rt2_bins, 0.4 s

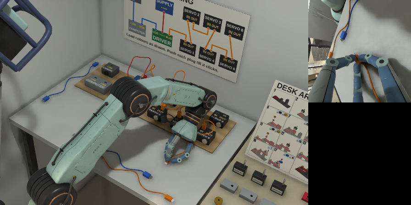R 383 -181 10, -72 5 -69, 69 -5 -72, 14, tips 0 -20 147, 12 -1 144, -13 -1 143. Base. Camera -564 -673 1152, 66 40 -64, 56 -83 5

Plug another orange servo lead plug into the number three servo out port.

0 129 128 126 128 128 128 227 128 129 127 132 130 130 123 131 131 128 128 128
